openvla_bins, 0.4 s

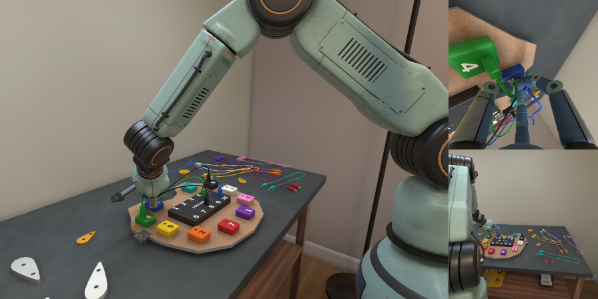R -202 126 719, -21 55 81, -26 -83 49, 2, tips 0 -6 143, 10 2 145, -11 2 144. Base. Camera 1143, 3 -96 -27

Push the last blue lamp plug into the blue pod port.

128 130 129 128 128 128 36 128 128 128 127 128 127 129 128 128 128 128 128
